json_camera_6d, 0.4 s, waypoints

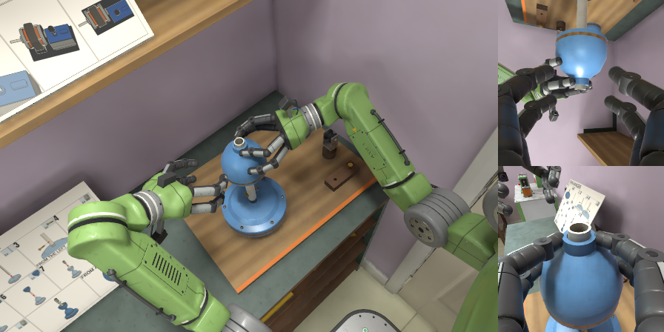R -11 -40 787, -91 41 9, -29 -77 57, 27, tips 19 -23 146, 18 20 146, -18 50 147, -18 -51 147. L -87 27 704, 52 -27 81, -83 -39 40, 56, tips 18 36 146, 18 -36 146, -18 -36 146, -18 36 146. Base. Camera 1786, -12 -56 -82
{"right": {"position": [-0.011, -0.040, 0.787], "rotation": [-0.303, -0.490, -0.817, -0.292, -0.769, 0.569], "gripper": 0.027, "thumb": [0.019, -0.023, 0.146], "index": [0.018, 0.020, 0.146], "middle": [-0.018, 0.050, 0.147], "ring": [-0.018, -0.051, 0.147]}, "left": {"position": [-0.087, 0.027, 0.704], "rotation": [-0.212, 0.881, 0.423, -0.831, -0.390, 0.397], "gripper": 0.056, "thumb": [0.018, 0.036, 0.146], "index": [0.018, -0.036, 0.146], "middle": [-0.018, -0.036, 0.146], "ring": [-0.018, 0.036, 0.146]}, "base": [0.000, 0.000, 0.000]}

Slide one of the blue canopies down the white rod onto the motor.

{"right": {"position": [0.002, 0.019, 0.873], "rotation": [-0.303, -0.490, -0.817, -0.292, -0.768, 0.569], "gripper": 0.012, "thumb": [0.019, 0.005, 0.133], "index": [0.018, -0.021, 0.122], "middle": [-0.018, 0.002, 0.136], "ring": [-0.018, -0.002, 0.136]}, "left": {"position": [-0.087, 0.027, 0.704], "rotation": [-0.212, 0.881, 0.423, -0.831, -0.390, 0.398], "gripper": 0.056, "thumb": [0.018, 0.036, 0.146], "index": [0.018, -0.036, 0.147], "middle": [-0.018, -0.036, 0.146], "ring": [-0.018, 0.036, 0.146]}, "base": [0.000, 0.000, 0.000]}
